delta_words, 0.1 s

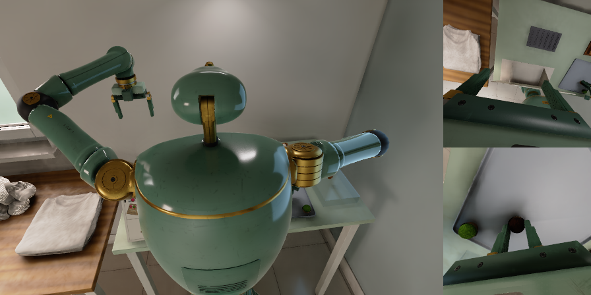R 266 858 756, 0 100 0, -80 0 60, 31. L -348 458 830, 0 100 0, 100 0 9, 110. Base. Camera 891, -2 61 79, 100 3 0

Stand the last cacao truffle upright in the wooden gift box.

R up 14 tipaway 0 close 3 L right 0 B500500500
